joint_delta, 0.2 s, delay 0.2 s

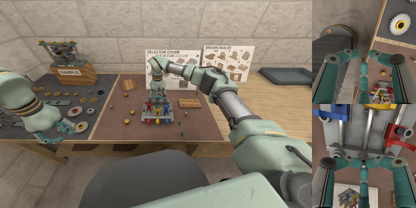R joints 85 20 -87 67 -130 108 134, 611 -136 892, 0 0 -100, 54 84 0, 8, tips 0 -12 132, 10 6 132, -10 6 132. L joints 105 64 -95 127 -117 113 55, 380 300 991, 0 -1 -100, 87 50 0, 23, tips 0 20 147, 17 -10 146, -17 -10 146. Torso joints 341. Base. Head -12 46. Camera 105 -16 1376, 67 -15 -72, -21 -98 0

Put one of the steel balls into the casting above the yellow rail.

R494501500499499495501497t500501499i499499500m501499500 Lt500500500i500500500m500500500 B500500500
